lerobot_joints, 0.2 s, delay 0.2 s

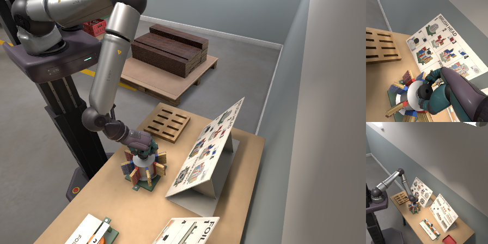R joints -30 77 -44 108 -58 -69 37, 487 49 999, 0 0 -100, 61 79 0, 36, tips 15 20 124, 24 70 125, 7 72 125, -10 41 59, -21 40 53. Torso joints 969. Base. Camera 895 -205 1625, -46 54 -71, 74 67 3
{"j1.pos": -30.1, "j2.pos": 76.6, "j3.pos": -43.7, "j4.pos": 107.6, "j5.pos": -58.4, "j6.pos": -68.8, "j7.pos": 37.1, "grip.pos": 38, "thumb_x.pos": 15.2, "thumb_y.pos": 19.8, "thumb_z.pos": 124.0, "index_x.pos": 24.3, "index_y.pos": 70.4, "index_z.pos": 125.2, "middle_x.pos": 6.7, "middle_y.pos": 71.8, "middle_z.pos": 124.9, "ring_x.pos": -9.8, "ring_y.pos": 40.7, "ring_z.pos": 58.8, "little_x.pos": -21.2, "little_y.pos": 40.0, "little_z.pos": 53.1, "t1.pos": 969.4, "forward.pos": 0.0, "left.pos": 0.0, "turn_left.pos": 0.0}

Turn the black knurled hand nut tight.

{"j1.pos": -41.4, "j2.pos": 70.5, "j3.pos": -34.9, "j4.pos": 118.1, "j5.pos": -15.3, "j6.pos": -36.9, "j7.pos": 56.7, "grip.pos": 22, "thumb_x.pos": 16.2, "thumb_y.pos": 39.8, "thumb_z.pos": 120.0, "index_x.pos": 22.3, "index_y.pos": 60.4, "index_z.pos": 123.2, "middle_x.pos": 5.8, "middle_y.pos": 61.8, "middle_z.pos": 121.9, "ring_x.pos": -9.9, "ring_y.pos": 41.3, "ring_z.pos": 56.7, "little_x.pos": -21.2, "little_y.pos": 41.0, "little_z.pos": 51.1, "t1.pos": 968.2, "forward.pos": 0.1, "left.pos": -0.1, "turn_left.pos": 0.0}
